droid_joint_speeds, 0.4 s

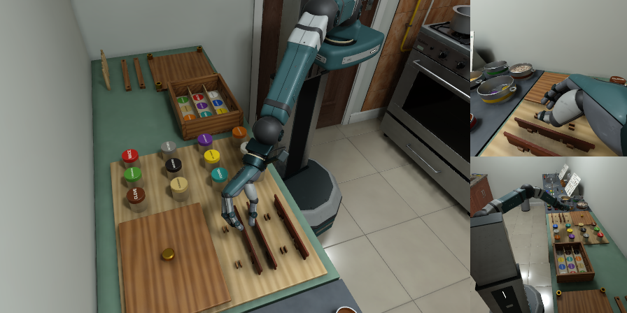R joints 63 70 59 -3 57, 464 -711 120, 66 -18 -73, -26 -97 0, 15, tips 15 32 125, 24 62 126, 6 62 125. Torso joints 750. Base. Camera 811 -978 767, -59 40 -70, 56 83 1

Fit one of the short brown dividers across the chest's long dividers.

[-0.02, 0.30, -0.16, -0.16, 0.02, 0.85, 0.000, 0.000, 0.000, 0.000, 0.000, 0.000, 0.000, 0.000, 0.000, 0.000, 0.000, 0.000, 0.000]
